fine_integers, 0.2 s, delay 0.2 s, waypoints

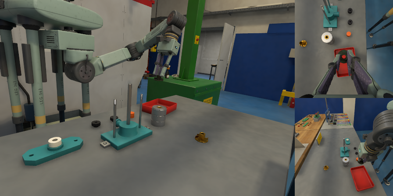R 603 122 192, -8 -34 -94, -97 25 -1, 18. Base. Camera 899 -559 273, -44 86 -27, 88 47 7
60316,12184,19202,17398,-22533,3188,1802,0,0,0

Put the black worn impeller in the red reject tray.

60031,16063,10181,17408,-22544,3109,0,33,39,1
